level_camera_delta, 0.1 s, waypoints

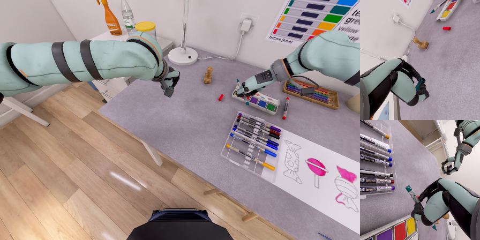R 236 329 323, -2 96 27, -100 0 -8, 0, tips 15 29 90, 16 47 91, 5 37 53. L -35 313 342, -11 99 12, -58 4 -82, 2, tips 15 -28 90, 15 -48 91, 5 -37 54. Base. Head 0 33. Camera 385, 0 84 55, 100 0 0

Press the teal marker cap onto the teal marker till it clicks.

R438490455499472501499t501506498i501494497m500500500 L569500504504527506498t501494497i501506497m500500500 B500500500 E503501
